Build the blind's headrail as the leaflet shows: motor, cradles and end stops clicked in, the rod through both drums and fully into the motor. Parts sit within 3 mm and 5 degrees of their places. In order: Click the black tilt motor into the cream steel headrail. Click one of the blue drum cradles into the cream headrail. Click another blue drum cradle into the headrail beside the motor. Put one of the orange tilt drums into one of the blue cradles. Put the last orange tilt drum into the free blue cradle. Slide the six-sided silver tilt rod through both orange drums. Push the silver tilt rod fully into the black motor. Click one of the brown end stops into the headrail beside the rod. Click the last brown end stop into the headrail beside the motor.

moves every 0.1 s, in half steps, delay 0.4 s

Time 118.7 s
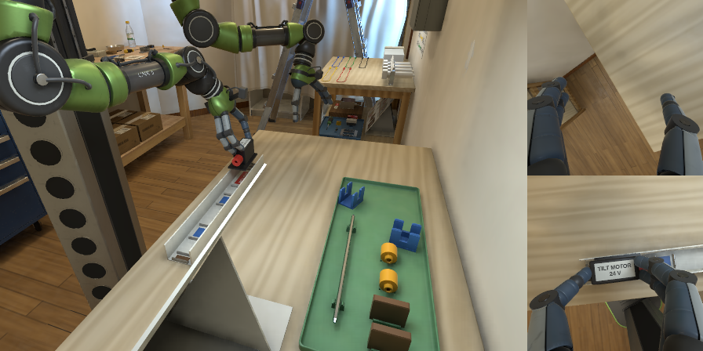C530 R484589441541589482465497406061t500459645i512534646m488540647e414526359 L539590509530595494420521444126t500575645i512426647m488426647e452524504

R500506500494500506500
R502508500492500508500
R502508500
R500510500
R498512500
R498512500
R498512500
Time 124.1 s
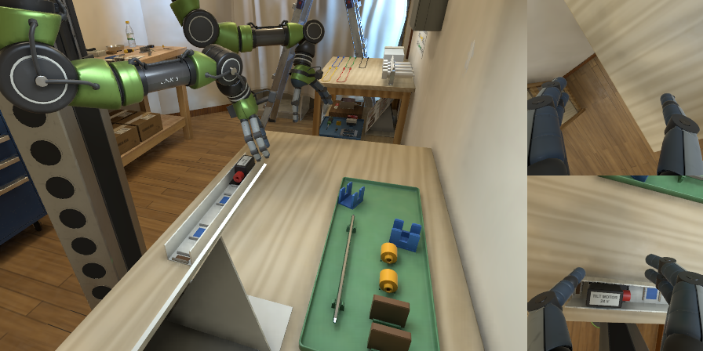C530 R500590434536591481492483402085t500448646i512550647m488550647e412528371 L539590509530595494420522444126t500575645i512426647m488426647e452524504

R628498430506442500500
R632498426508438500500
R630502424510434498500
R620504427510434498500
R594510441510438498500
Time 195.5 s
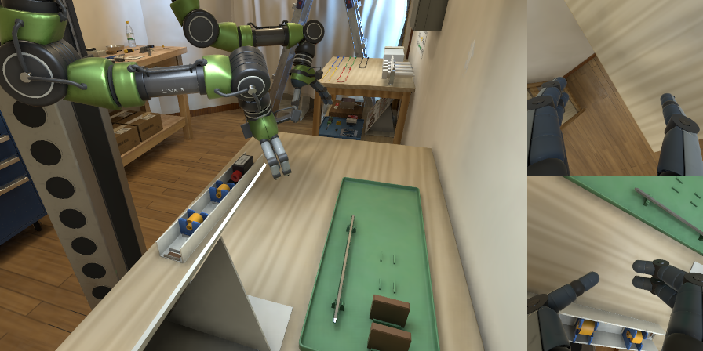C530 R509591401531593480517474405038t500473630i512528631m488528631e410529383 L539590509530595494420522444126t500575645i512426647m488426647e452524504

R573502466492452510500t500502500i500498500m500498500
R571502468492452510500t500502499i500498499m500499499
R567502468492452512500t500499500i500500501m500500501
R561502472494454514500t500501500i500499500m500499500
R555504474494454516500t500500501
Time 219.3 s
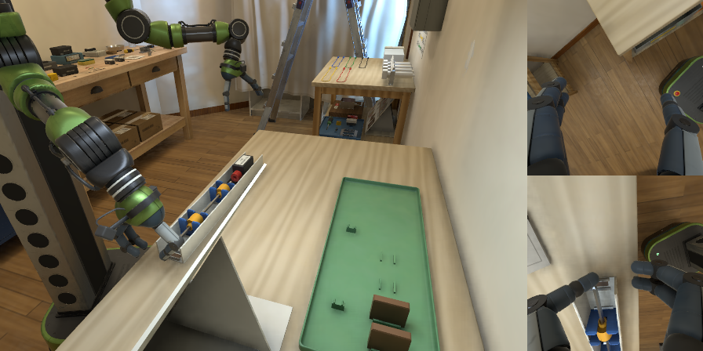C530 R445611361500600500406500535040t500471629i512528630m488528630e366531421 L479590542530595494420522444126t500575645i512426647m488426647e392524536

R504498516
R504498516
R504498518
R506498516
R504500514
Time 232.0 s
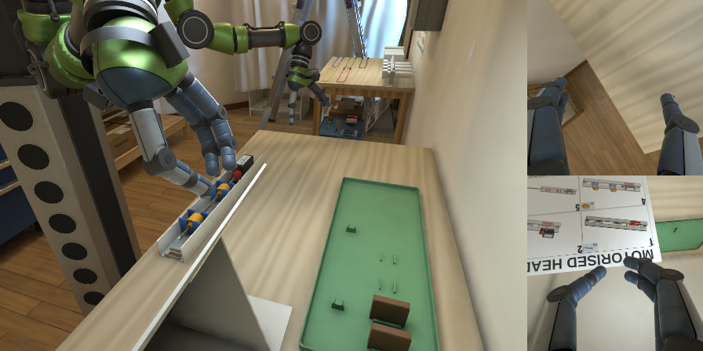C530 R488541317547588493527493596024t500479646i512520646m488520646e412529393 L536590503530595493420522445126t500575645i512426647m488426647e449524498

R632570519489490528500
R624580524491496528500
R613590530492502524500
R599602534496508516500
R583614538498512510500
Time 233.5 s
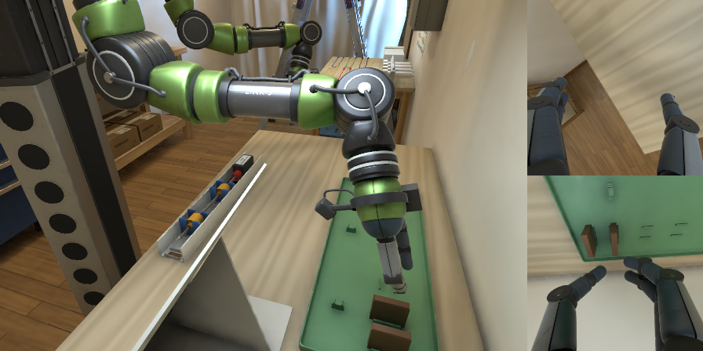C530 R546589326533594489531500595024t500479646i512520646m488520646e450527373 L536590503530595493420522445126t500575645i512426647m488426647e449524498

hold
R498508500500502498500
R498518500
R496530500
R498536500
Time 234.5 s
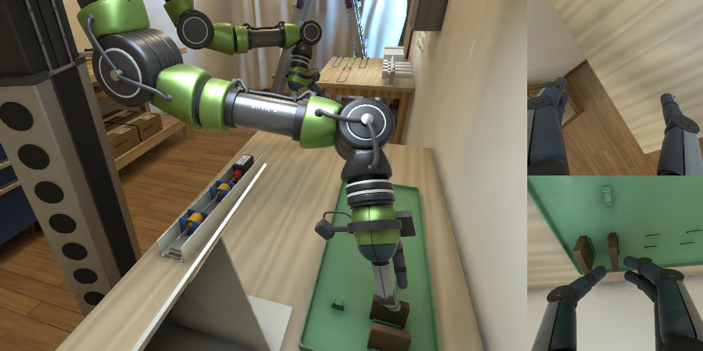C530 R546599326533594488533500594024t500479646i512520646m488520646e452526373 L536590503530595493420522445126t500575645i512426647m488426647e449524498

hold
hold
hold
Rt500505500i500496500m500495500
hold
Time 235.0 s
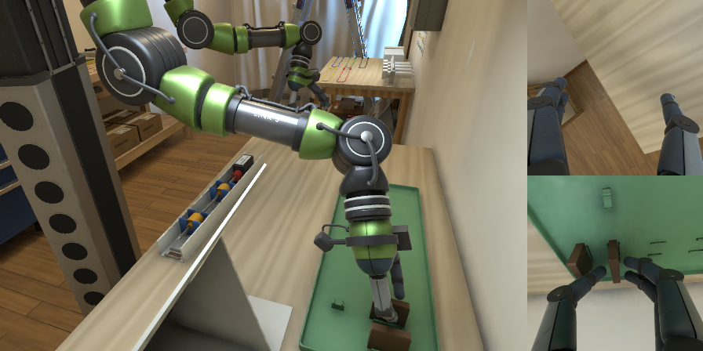C530 R546604326533594488533500594024t500479646i512520646m488520646e454525372 L536590503530595493420522445126t500575645i512426647m488426647e449524498

Rt500505500i500496500m500495500
Rt500505500i500496500m500495500
Rt500505500i500496500m500495500
Rt500505500i500496500m500495500
Rt500501500i500496500m500499500
Rt500506497i500496498m500495498
Rt500519490i500487494m500486493
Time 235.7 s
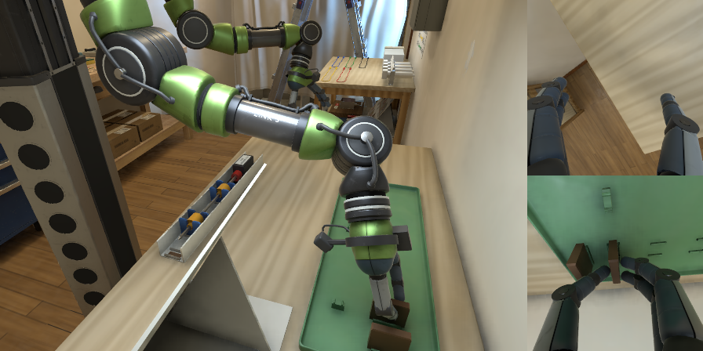C530 R546604326533594488533500594013t500485646i512516646m488515647e454525372 L536590503530595493420522445126t500575645i512426647m488426647e449524498

Rt500529483i500479490m500477489
R498492500t500531481i500476488m500475487
R498478500t500529482
R494466504502502500500
R488456510502506500500m500474487
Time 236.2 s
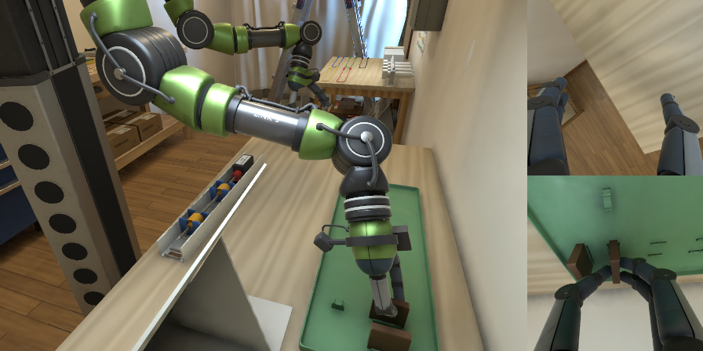C530 R546604326533594488533500594007t500489645i512513646m488512646e454525372 L536590503530595493420522445126t500575645i512426647m488426647e449524498

R473456525502510500500
R453458547502516502500
R429464571504518502500
R404470592504518502500
R386476606506516500500
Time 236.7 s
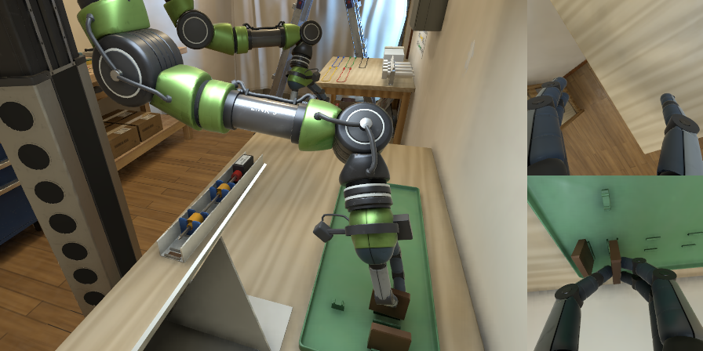C530 R545598327532594489535499594005t500490644i512513646m488512646e452526373 L536590503530595493420522445126t500575645i512426647m488426647e449524498

R374480610506512500500
R366484605506508498500
R360486597506504498500
R354486583506502498500
R347486567506498498500
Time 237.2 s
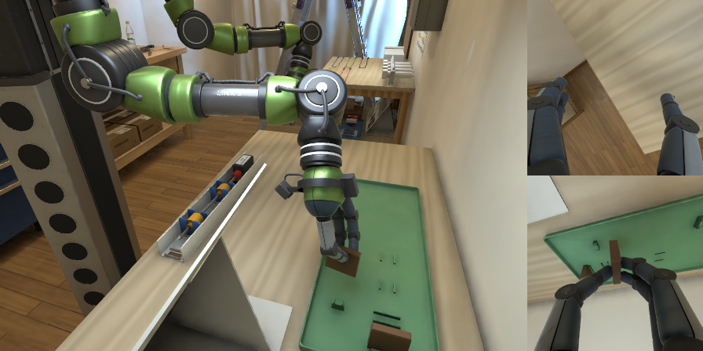C530 R528592344530594487546497589005t500490644i512513646m488512646e436530379 L536590503530595493420521445126t500575645i512426647m488426647e449524498

R339486549504494498500
R333488531504492498500
R332488517504490498500
R330490505504488498500
R340496499504488498500
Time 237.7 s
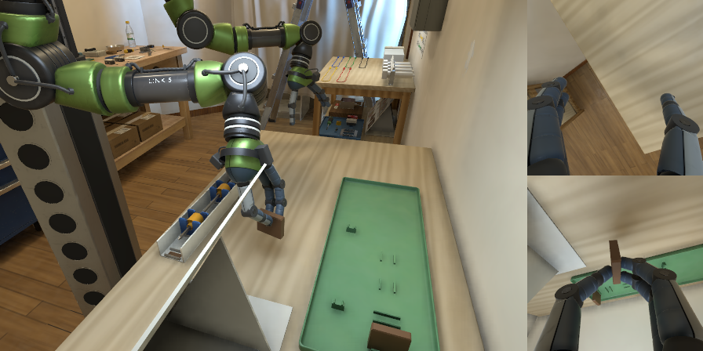C530 R498589362532594490548494588005t500490644i512513646m488512646e406529381 L536590503530595493420521445126t500575645i512426647m488426647e449524498

R360506497502486498500
R396518498502488496500t500527483i500475487m500474486
R438532499500492498500
R472532499
R490522500
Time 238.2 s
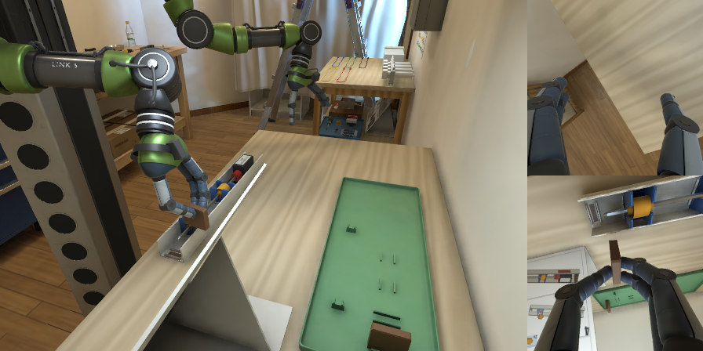C530 R463587365534594494541491591005t500490644i512513646m488512646e371514375 L536590503530595493420521445126t500575645i512426647m488426647e449524498

hold
hold
R498500500
hold
hold
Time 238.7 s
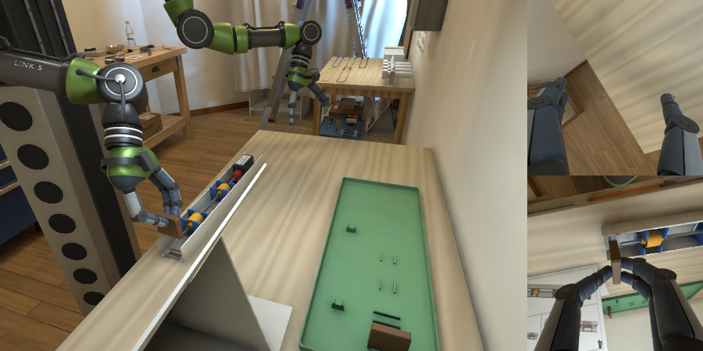C530 R453592364535594496537490593005t500490644i512513646m488512646e361505372 L536590503530595493420522445126t500575645i512426647m488426647e449524498

hold
hold
R500504498498496500500
R500508498496492500500t500527484
R500510498496490500500
R498512498496490502500
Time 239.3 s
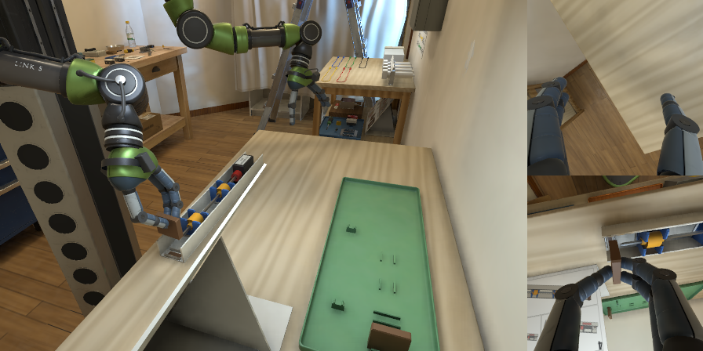C530 R453592364535594496537490593005t500490644i512513646m488512646e361506372 L536590503530595493420522445126t500575645i512426647m488426647e449524498

R498512498
R498512500
R498512500
R498514500
R498514500
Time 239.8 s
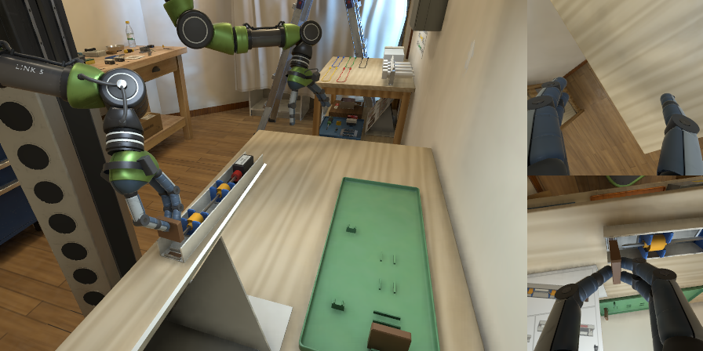C530 R453594364534594496532493595005t500490644i512513646m488512646e361506371 L536590503530595493420522445126t500575645i512426647m488426647e449524498

R498516500
R498514500
R498514500
R498512500
R498512500
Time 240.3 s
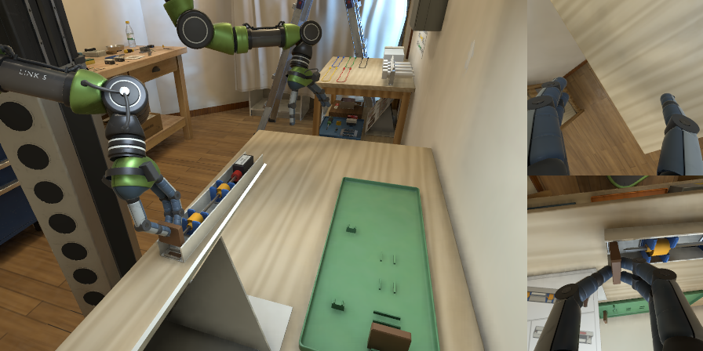C530 R453597364534594496531493595005t500490644i512513646m488512646e362507371 L536590503530595493420521445126t500575645i512426647m488426647e449524498

R498514500
R498514500t500526485m500473485
R498514500
R498512500
R498514500
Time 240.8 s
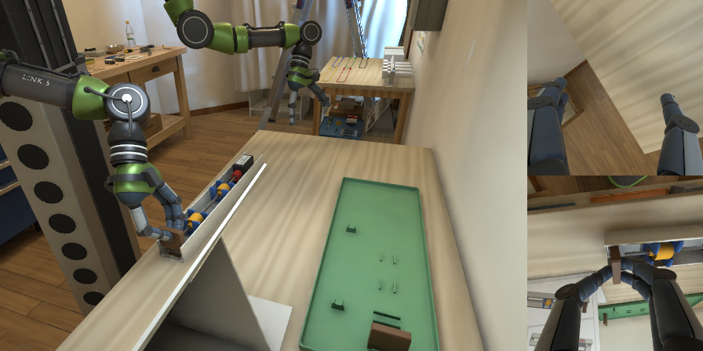C530 R453600364534594496531493595005t500490644i512513646m488512646e363508371 L536590503530595493420522445126t500575645i512426647m488426647e449524498

R498514500
R498514500
R498512500
R498514500
R498518500
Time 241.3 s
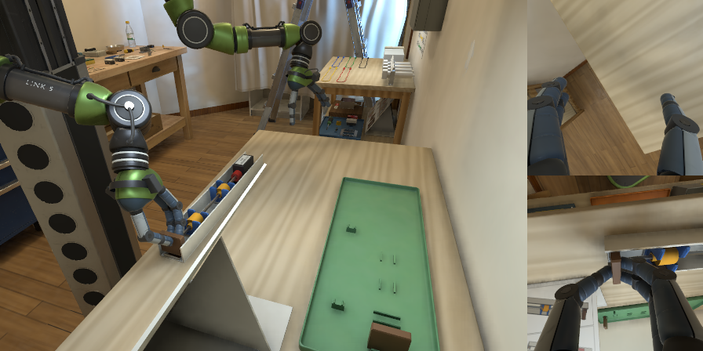C530 R453603364534594496531493595005t500490644i512513646m488512646e364508371 L536590503530595493420521445126t500575645i512426647m488426647e449524498

R496520500
R496524500500500500500t500529482i500477489m500476488
R500500498
R498500500
hold
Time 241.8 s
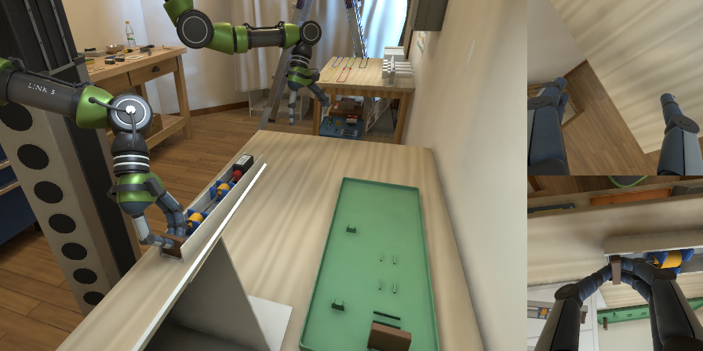C530 R453605364535594495531493595005t500490644i512512645m488511646e365509372 L536590503530595493420522445126t500575645i512426647m488426647e449524498

hold
hold
hold
R498500500
hold
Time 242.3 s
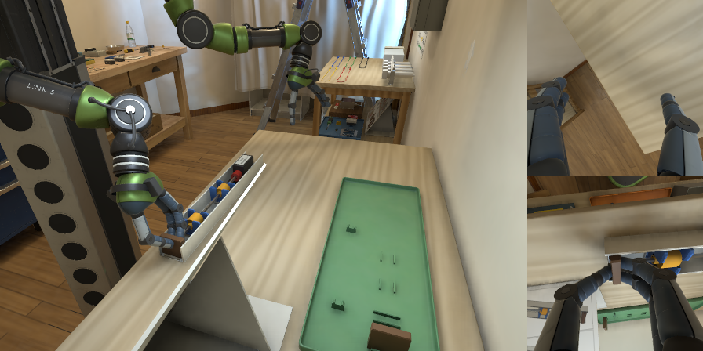C530 R453604364535594495531493595005t500490643i512512646m488512646e365509371 L536590503530595493420522445126t500575645i512426647m488426647e449524498

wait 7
Rt500520490i500484493m500483493
Rt500505498i500496499m500496499
R498500500t500499500i500501500m500501500
Rt500498500i500502500m500502500
Rt500497500i500503500m500503500
Rt500496500i500505500m500505500
Rt500493501i500505500m500505500
Ri500503500
hold
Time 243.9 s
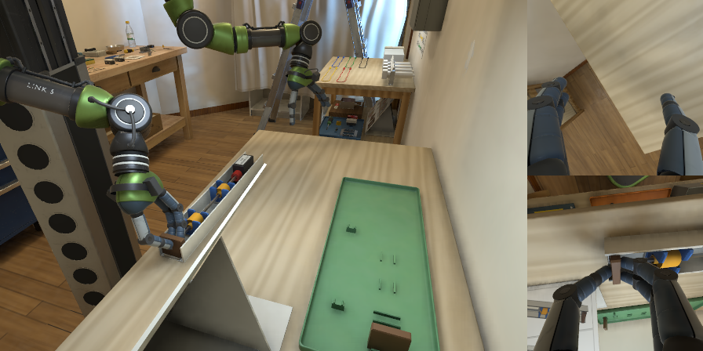C530 R453604364535594495531493595010t500487644i512514646m488514646e365509371 L536590503530595493420522445126t500575645i512426647m488426647e449524498

Rm500501500
R498496500
R498484500
R498472500t500499500
R500462498500504498500
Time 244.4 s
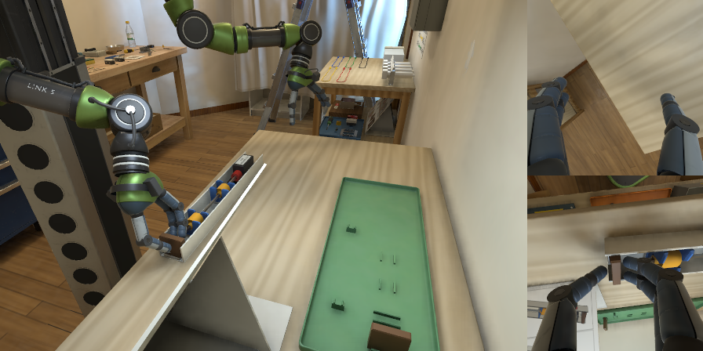C530 R453604364534594495531493595022t500480645i512519646m488519646e365509371 L536590503530595493420522445126t500575645i512426647m488426647e449524498

R508458498500514496500
R524462492502538490500
R544470489502558484500
R566482487502574480500
R582492488500578480500
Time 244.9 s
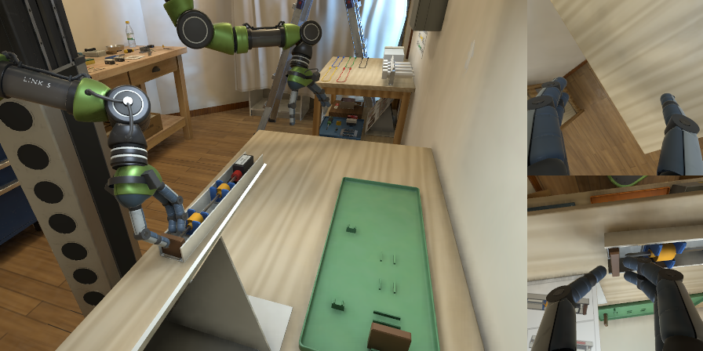C530 R453600364535594495532493594023t500479645i512519646m488520646e364508371 L536590503530595493420522445126t500575645i512426647m488426647e449524498

R594502486500580480500
R600506484500580480500
R604510480502580480500
R607512474504580480500
R607512464508580480500
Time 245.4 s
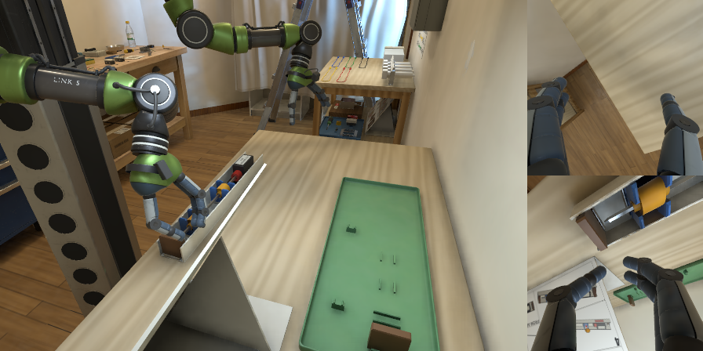C530 R465595361540589479569486571024t500479645i512519646m488520646e372514372 L536590503530595493420522445126t500575645i512426647m488426647e449524498

R605510456510580480500
R603506450512580480500
R601500444512580482500
R597496438514578482500
R593492434516578480500
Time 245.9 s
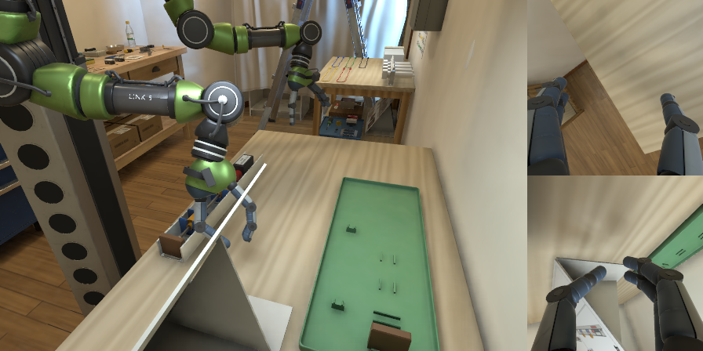C530 R488598356535584459594472521024t500479645i512519646m488520646e398527380 L536590503530595493420522445126t500575645i512426647m488426647e449524498

R591488432516578480500
R589484430516580480500
R585480428516578480500
R583478428516578480500
R579476430516578480500
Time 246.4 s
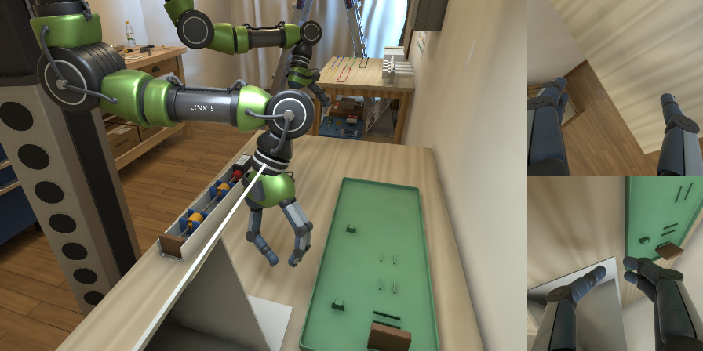C530 R509598344520585452585460464024t500479645i512519646m488520646e426531381 L536590503530595493420521445126t500575645i512426647m488426647e449524498

R575472431516578480500
R569472433518578480500
R563472437518578480500
R555474443520578482500
R545480453520576482500
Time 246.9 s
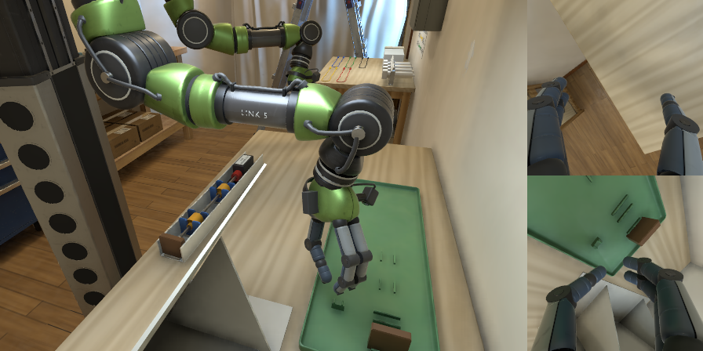C530 R527594329504589455544458421024t500479645i512519646m488520646e450527372 L536590503530595493420522445126t500575645i512426647m488426647e449524498

R533488465518568484500
R521498474514554488500
R510514486510534492500
R504524494504518496500
R500520500
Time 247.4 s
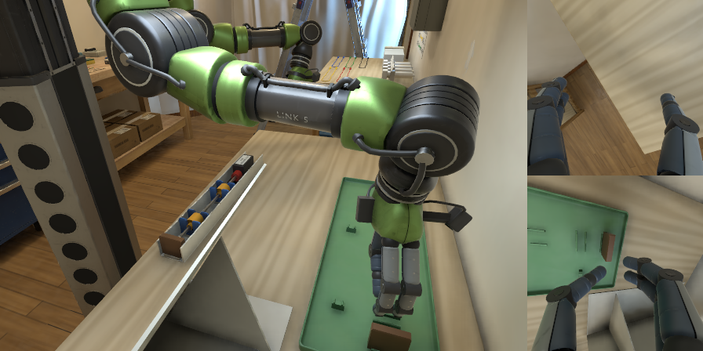C530 R539590317493595469489468406024t500479645i512519646m488520646e465519359 L536590503530595493420522445126t500575645i512426647m488426647e449524498

hold
R498502502
hold
hold
hold
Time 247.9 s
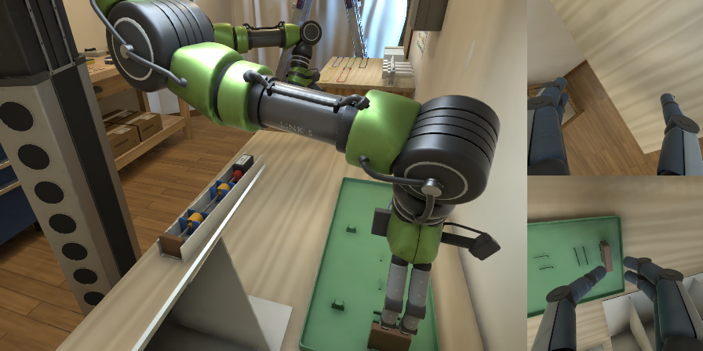C530 R542593314491597476468474409024t500479645i512519646m488520646e468516355 L536590503530595493420522445126t500575645i512426647m488426647e449524498

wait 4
R498506504
R500516504
R500528504
R500534504
R498536504
R498532502
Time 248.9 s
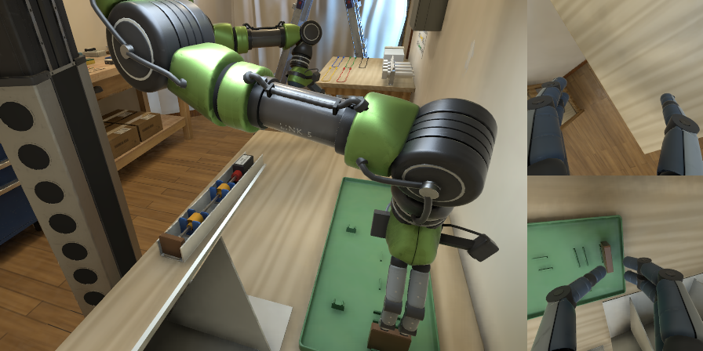C530 R542594315491597475468474409024t500479645i512519646m488520646e468516355 L536590503530595493420522445126t500575645i512426647m488426647e449524498

R498526502
R498518502
R498510502
hold
hold
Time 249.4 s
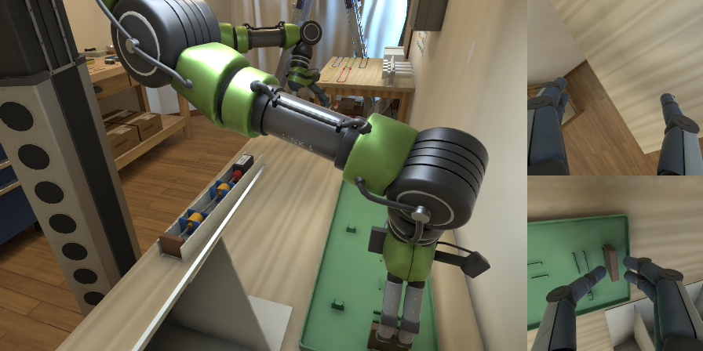C530 R542601315491597475468474409024t500479645i512519646m488520646e470514354 L536590503530595493420522445126t500575645i512426647m488426647e449524498

hold
Rt500503500i500497500m500496500
Rt500504500i500496500m500495500
hold
Rt500504500i500496500m500495500
Rt500504500i500496500m500495500
Rt500504500i500496500m500495500
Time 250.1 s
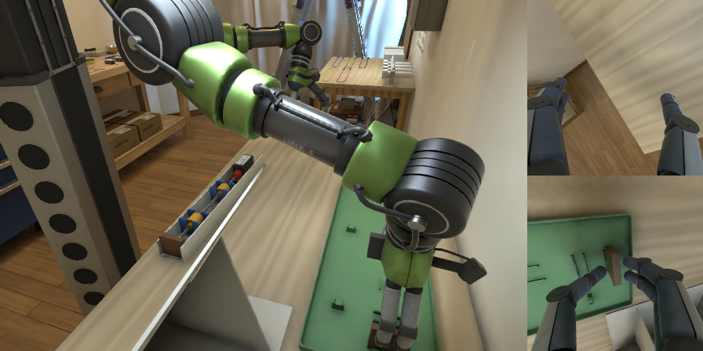C530 R542603315492597475468474409022t500479645i512519646m488519646e471514354 L536590503530595493420522445126t500575645i512426647m488426647e449524498

Rt500504500i500496500m500495500
Rt500499500i500499500m500500499
Rt500511495i500492497m500491496
Rt500523488i500483492m500482491
R498496502t500531481i500477488m500475487
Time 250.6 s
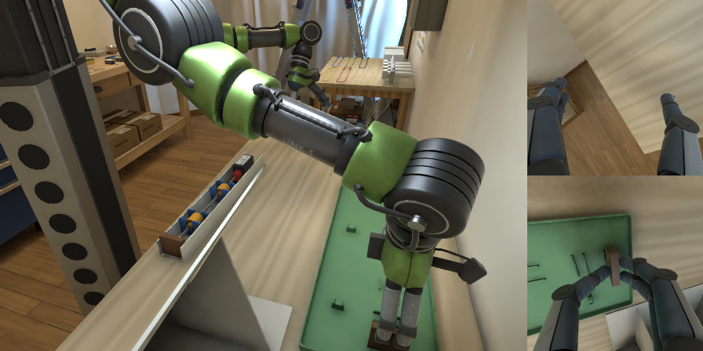C530 R542603315492597475468474409011t500485645i512513646m488512647e471514354 L536590503530595493420522445126t500575645i512426647m488426647e449524498

R498486500t500529482i500477488
R498472502t500528483
R496462508t500527484
R492456518m500475487
R485456542498502502500
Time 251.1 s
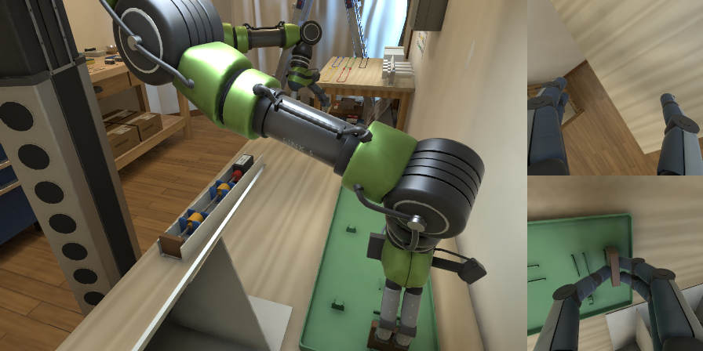C530 R542603315491597475468474409006t500488644i512511646m488511646e471514354 L536590503530595493420522445126t500575645i512426647m488426647e449524498

R477458568
R468464601498502504500
R459468627498500506500
R453474645498500506500
R449480651498500504500
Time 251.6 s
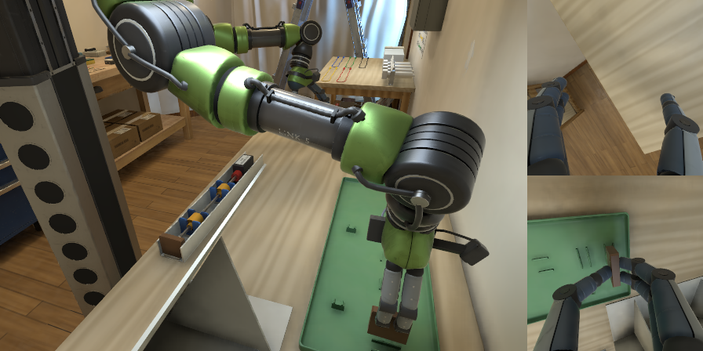C530 R541596318491597475468474409006t500488643i512511646m488511646e467517357 L536590503530595493420522445126t500575645i512426647m488426647e449524498

R447484653498500504500
R447486653
R447486651498498504500
R447488651
R447490651
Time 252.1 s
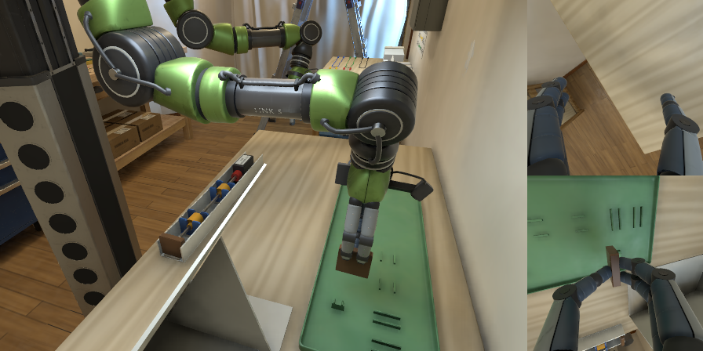C530 R533590343488596473469471410006t500488643i512511646m488511646e453526371 L536590503530595493420522445126t500575645i512426647m488426647e449524498

R445490651
R445490651500500502500
R445490651
R445492651500498500500
R443492649
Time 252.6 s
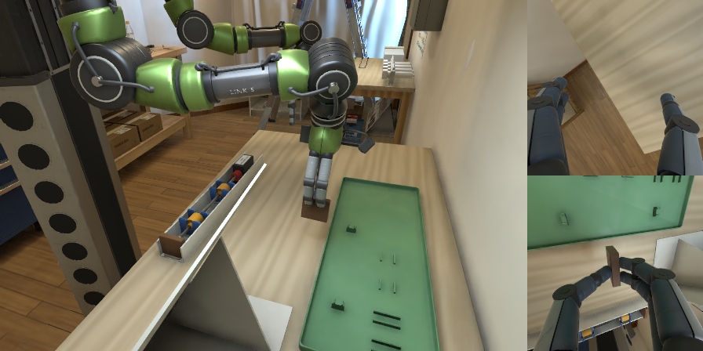C530 R522587375487595471470468410006t500488643i512511646m488511646e438530380 L536590503530595493420522445126t500575645i512426647m488426647e449524498

R443492649
R441492649
R441494649502502500500
R441496649t500526485i500476487
R441500649500504498500
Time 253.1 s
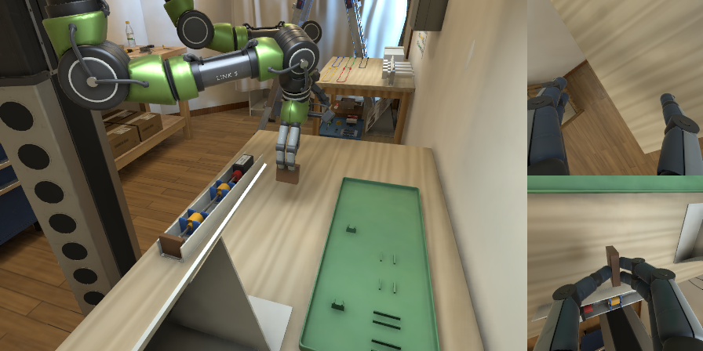C530 R511586407487594470471467410006t500488643i512511646m488511646e430530383 L536590503530595493420522445126t500575645i512426647m488426647e449524498

R441504647500504498500
R447514631498506496500
R456526607498508496500
R471536567
R483538534
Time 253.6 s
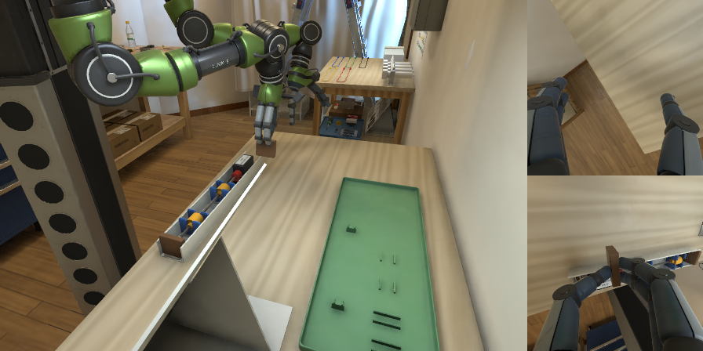C530 R499585438487594470470467410006t500488644i512511645m488511646e432530387 L536590503530595493420522445126t500575645i512426647m488426647e449524498

R494528512
hold
hold
hold
R498500498
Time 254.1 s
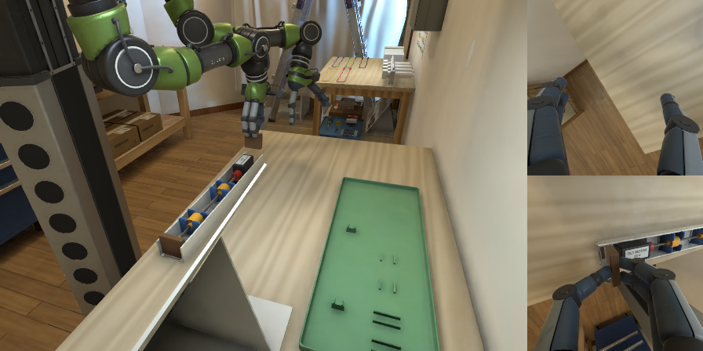C530 R490590458488594468466466412006t500488644i512511645m488511646e436529394 L536590503530595493420521445126t500575645i512426647m488426647e449524498

hold
hold
hold
hold
R498500496
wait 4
